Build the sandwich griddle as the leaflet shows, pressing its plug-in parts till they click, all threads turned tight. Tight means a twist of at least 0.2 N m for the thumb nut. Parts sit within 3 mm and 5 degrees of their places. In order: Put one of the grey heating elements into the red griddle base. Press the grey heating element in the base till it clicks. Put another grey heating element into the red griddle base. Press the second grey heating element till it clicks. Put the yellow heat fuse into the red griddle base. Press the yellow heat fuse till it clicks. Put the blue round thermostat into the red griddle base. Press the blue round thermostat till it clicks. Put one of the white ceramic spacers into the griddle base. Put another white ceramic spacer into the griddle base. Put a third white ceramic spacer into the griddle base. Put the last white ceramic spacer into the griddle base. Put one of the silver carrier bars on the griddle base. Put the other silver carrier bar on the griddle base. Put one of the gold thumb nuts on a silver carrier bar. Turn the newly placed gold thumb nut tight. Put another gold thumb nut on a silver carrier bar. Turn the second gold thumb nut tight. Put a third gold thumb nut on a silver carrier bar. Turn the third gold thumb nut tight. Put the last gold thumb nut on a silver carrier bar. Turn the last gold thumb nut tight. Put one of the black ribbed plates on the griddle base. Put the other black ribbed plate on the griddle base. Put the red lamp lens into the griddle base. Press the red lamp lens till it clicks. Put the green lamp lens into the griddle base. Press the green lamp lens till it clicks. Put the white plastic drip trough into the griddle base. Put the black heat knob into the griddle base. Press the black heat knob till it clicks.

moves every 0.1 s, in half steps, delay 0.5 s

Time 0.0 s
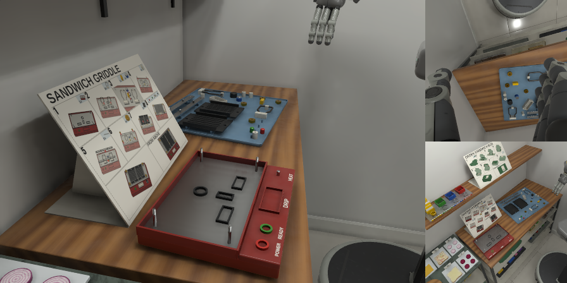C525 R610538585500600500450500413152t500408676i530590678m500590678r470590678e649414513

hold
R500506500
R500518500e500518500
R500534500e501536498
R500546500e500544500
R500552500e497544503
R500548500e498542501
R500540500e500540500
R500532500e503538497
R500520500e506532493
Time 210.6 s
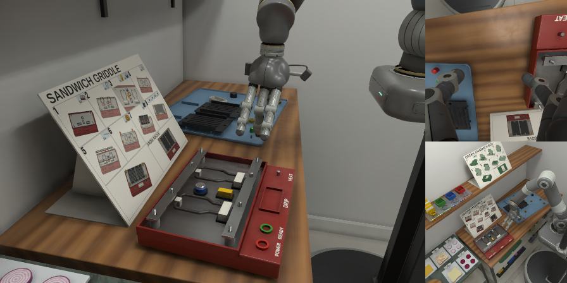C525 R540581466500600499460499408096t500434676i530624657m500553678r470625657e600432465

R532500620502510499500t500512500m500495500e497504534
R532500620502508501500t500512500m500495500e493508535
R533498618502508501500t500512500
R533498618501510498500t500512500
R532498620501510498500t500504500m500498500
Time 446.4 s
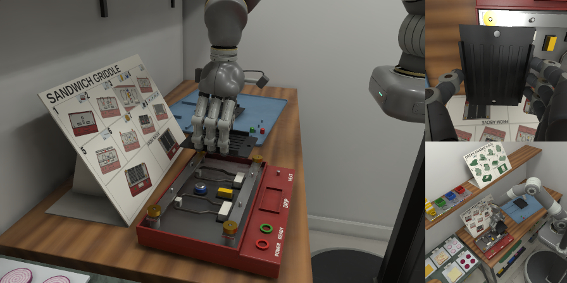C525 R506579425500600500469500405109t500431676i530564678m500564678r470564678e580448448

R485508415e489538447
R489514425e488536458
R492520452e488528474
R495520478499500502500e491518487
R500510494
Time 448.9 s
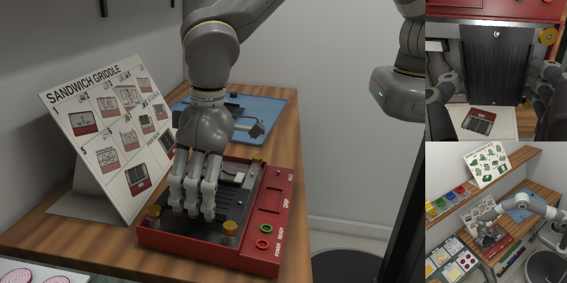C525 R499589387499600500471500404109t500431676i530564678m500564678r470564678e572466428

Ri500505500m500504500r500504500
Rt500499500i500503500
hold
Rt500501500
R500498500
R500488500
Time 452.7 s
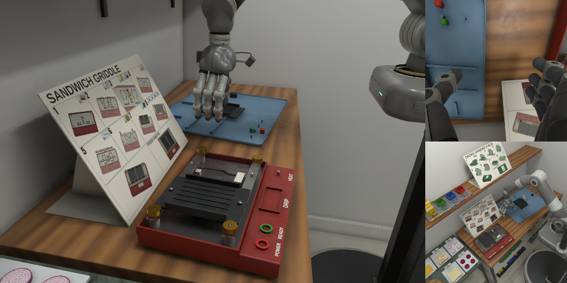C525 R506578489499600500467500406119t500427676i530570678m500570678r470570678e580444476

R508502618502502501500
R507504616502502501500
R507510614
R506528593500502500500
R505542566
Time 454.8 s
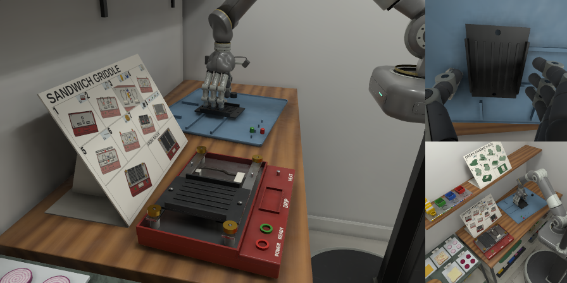C525 R510596551500600500463500407119t500427676i530570678m500570678r470570678e572463508

Rt500505500i500495500m500495500r500496500
Ri500494500r500495500
Rt500505500i500494500m500494500r500495500
Rt500499500i500494500m500494500r500495500
Ri500499500m500499500r500495500
Rt500508502i500496501m500496501r500497501
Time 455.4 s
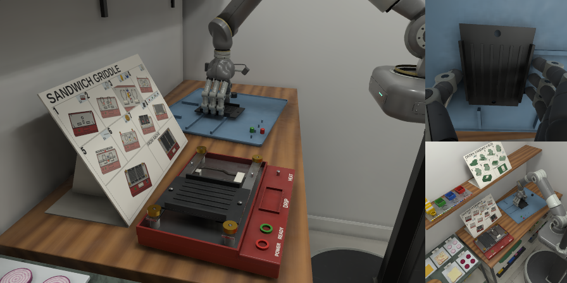C525 R510600551500600500463500407118t500428676i530569678m500569678r470569678e571465509

Rt500519502i500493501m500493501r500495501
Rt500526501i500488501m500489501r500491501
Rm500488500r500489500
Rt500525499i500486500m500486500r500487500
hold
hold
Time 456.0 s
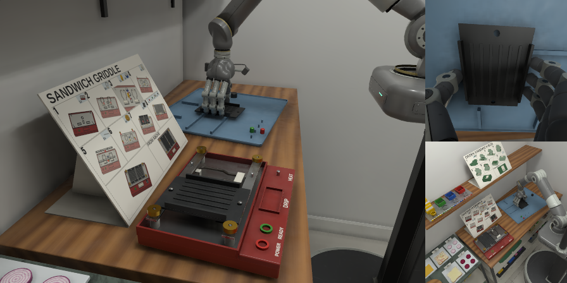C525 R510600551500600500463500407111t500430676i530564678m500564678r470564678e571465509

hold
R500488500
R500472500
R500450492
R500434477e519460468
R499428456
R497432439
R499450425500500500500
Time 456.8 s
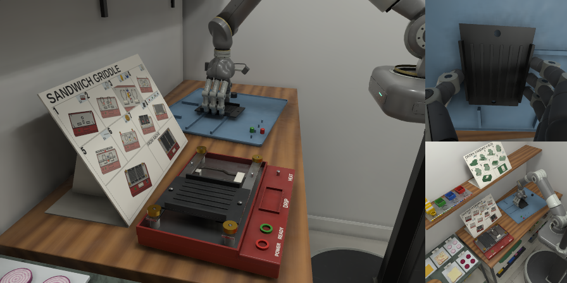C525 R510596551500600500463500407109t500431676i530564678m500564678r470564678e572464509

R498468413500498500500
R498486406498498499500
R498494404496498499500
R500498407
R498498406498498501500
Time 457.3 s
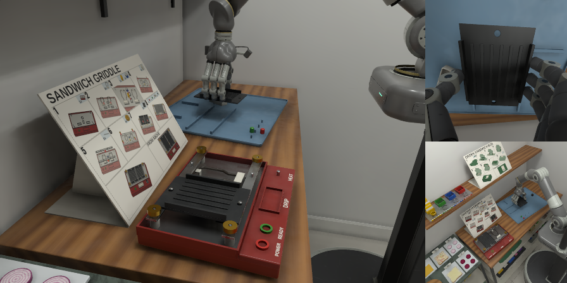C525 R510581538499600500463500407109t500431676i530564678m500564678r470564678e578452498

R498498404498496501500
R498498406
R498498406496498499500
R498498404496498501500e503492459
R500498405498498501500
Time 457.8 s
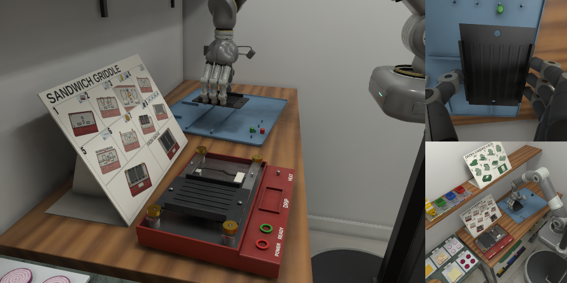C525 R509579512499600498465498406109t500431676i530564678m500564678r470564678e581446487

R500498405498498501500
R498498406496498499500
R498496406496498499500
R498498406498496501500
R498498406
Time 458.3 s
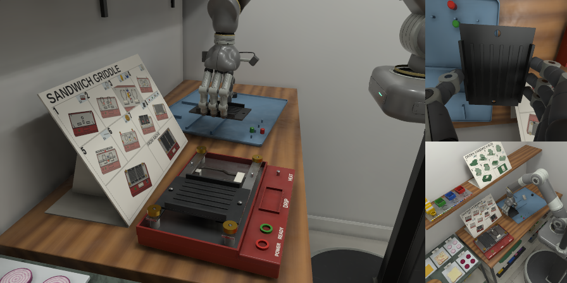C525 R509579486499600496467496406109t500431676i530564678m500564678r470564678e582443476

R498496406498498501500
R498498404496498501500
R500498407
R500498407498498501500
R500498405498496501500
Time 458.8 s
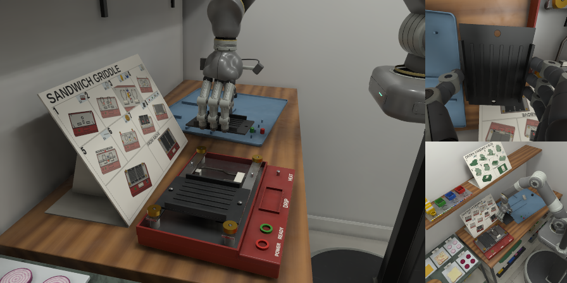C525 R509579459498600494469494405109t500431676i530564678m500564678r470564678e582443467

R498500406
R498506415498498501500e493514457
R499514425
R501520451
R500520477
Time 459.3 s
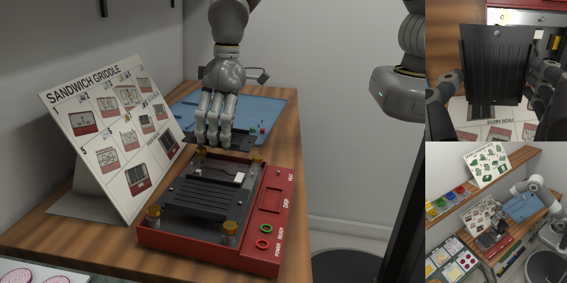C525 R508579433498600492471492405109t500431676i530564678m500564678r470564678e582445457

R500512494
hold
hold
hold
R501504502
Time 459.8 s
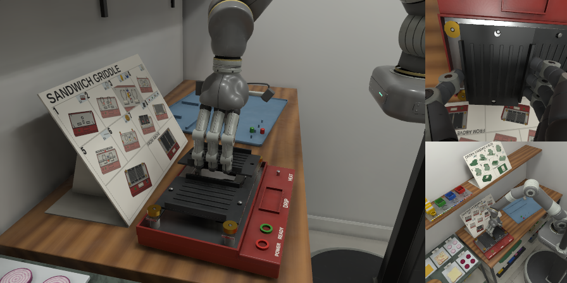C525 R508584416497600491472491405109t500431676i530564678m500564678r470564678e579449448

R502510501
R502512501
R502512501
hold
R500500500
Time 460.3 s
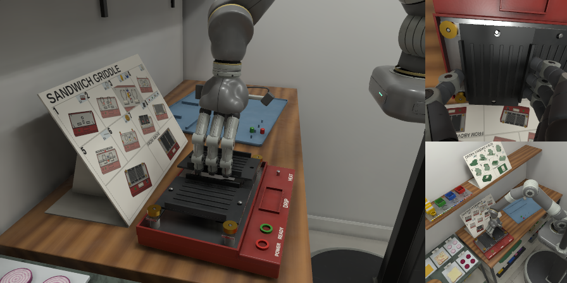C525 R508585416497600491472491405109t500431676i530564678m500564678r470564678e578449448

hold
hold
R500500500t500518501i500490501m500490501r500491501
Rt500506500i500497500m500497500r500497500
Rt500499500i500501500m500501500r500501500
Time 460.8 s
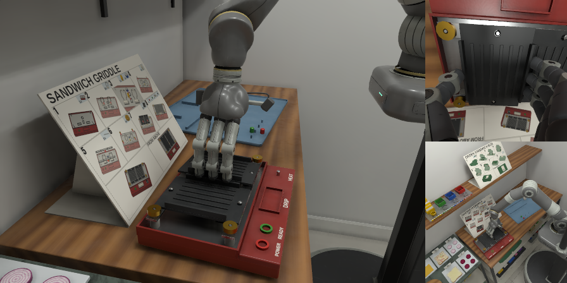C525 R508587416497600491472490405109t500431676i530564678m500564678r470564678e577450448

Rt500498500i500502500m500502500r500502500
Rt500497500i500503500m500503500r500504500
Rt500496500i500505500m500505500r500505500
Rt500498500i500505500m500505500r500505500
Ri500503500m500503500r500503500
Rt500501500r500501500
hold
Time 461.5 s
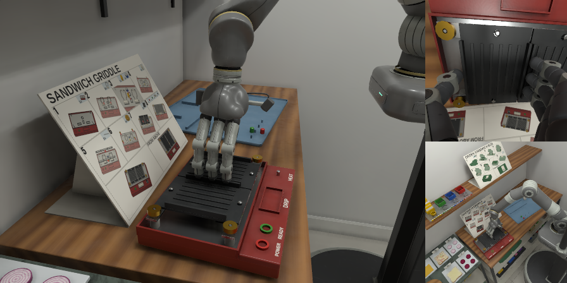C525 R508587416497600491472490405114t500428676i530566678m500566678r470566678e577450448

hold
R500490500
R500476500
R502458501
R502446501
R500452500
R499470502
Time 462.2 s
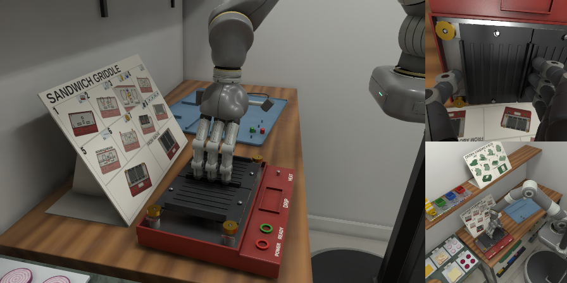C525 R508587416497600491472491405119t500427676i530570678m500570678r470570678e577450448

R500488500
R500496500
hold
hold
Ri500501500r500501500
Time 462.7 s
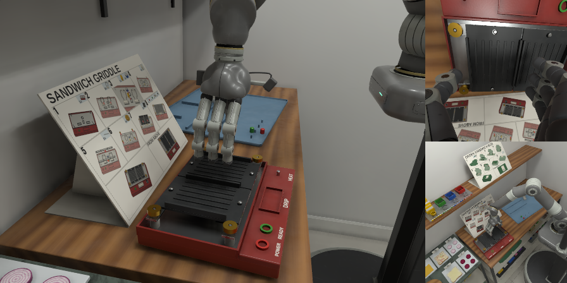C525 R508575416497600491472490405119t500427676i530570678m500570678r470570678e583445450

Rt500497501i500509500m500504500r500509499
Rt500490502i500524496m500510501r500521496
Rt500485501i500539488m500516500r500536490
Rt500486500i500536485m500515500r500542482
Rt500492500i500525486m500510499r500532483
Rt500494499i500512492
Ri500506496m500501500r500506495
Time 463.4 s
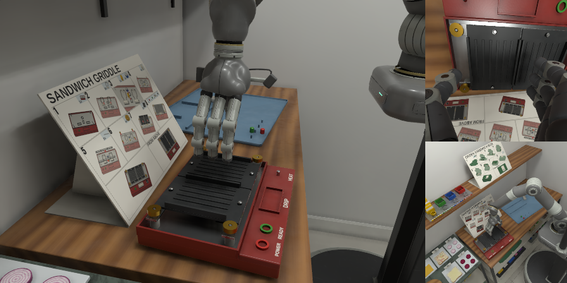C525 R508575416497600491472491405128t500423676i530581678m500575678r470580677e583445450

Ri500504498
R501500502t500504499i500505496m500495500
R505500512t500512500m500488500
R510500523t500511500m500488500
R519502546t500510500m500489500
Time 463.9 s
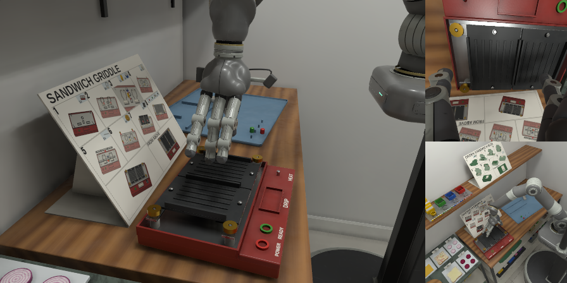C525 R508575416497600491472491405152t500408676i530619661m500591678r470624658e583445450

R527502569500502500500t500508500m500489500
R538504591t500507500m500489500
R543504604501502498500t500506500m500489500
R545504609t500506499m500489500
R545506609502502499500t500507499m500489500
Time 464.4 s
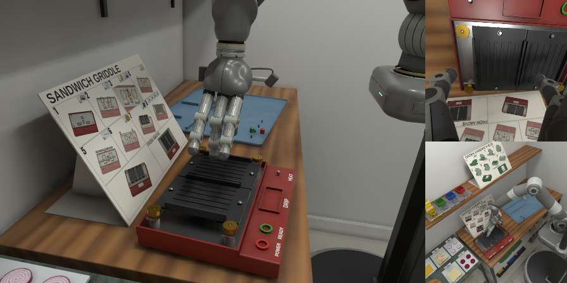C525 R510575422497600491472491405133t500420676i530624657m500577678r470624657e584443453

R545506609t500508499m500488500
R544504607502502499500t500509500m500488500e527484532
R544504607t500509500m500488500e525486529
R546506607502502499500t500509500m500488500
R545506609502504499500t500509500m500488500
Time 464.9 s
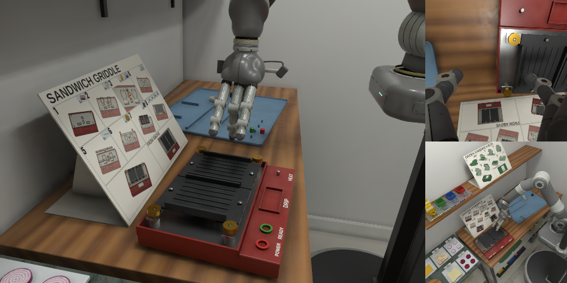C525 R522577450497600491470491405106t500430676i530624657m500559678r470624657e592437465

R546508607t500510500m500488500
R543516602t500510500m500488500
R539526595502502501500t500511500m500487500
R530540574t500512500m500494500
R522550551t500512500m500494500
